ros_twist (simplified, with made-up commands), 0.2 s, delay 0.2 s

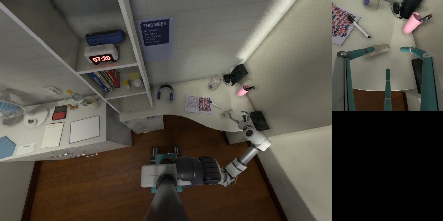R 423 -634 101, 69 -22 -69, -31 -95 -1, 89, tips 0 -51 199, 44 26 200, -43 26 200. Base. Camera 128 -13 1015, 38 -1 -93, -4 -100 -1

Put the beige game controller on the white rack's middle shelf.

twist: {linear: {x: 0.009, y: 0.079, z: 0.006}, angular: {x: 0.00, y: 0.03, z: -0.63}}
gripper: {position: 0.094}
thumb: {thumb_x: 0.000, thumb_y: 0.000, thumb_z: 0.000}
index: {index_x: -0.005, index_y: -0.005, index_z: 0.001}
middle: {middle_x: 0.006, middle_y: -0.006, middle_z: 0.001}
cmd_vel: {linear: {x: 0.000, y: 0.000}, angular: {z: 0.00}}
